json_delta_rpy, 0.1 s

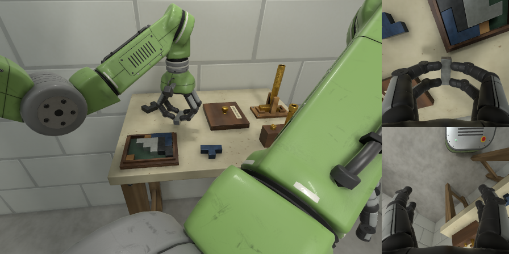R 393 -236 106, 0 0 -100, 0 100 0, 126, tips 18 -74 147, 18 74 147, -18 74 147, -18 -74 147. L 485 144 50, 1 0 -100, -43 90 -1, 13, tips 18 16 130, 18 -14 130, -18 -14 130, -18 15 131. Base. Camera 112 -220 383, 62 53 -58, 65 -76 0

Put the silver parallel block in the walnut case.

{"left": {"position": {"x": -14.2, "y": -4.7, "z": 0.5}, "rotation": {"roll": 0.1, "pitch": 0.1, "yaw": -7.0}, "grip": 0.00}}
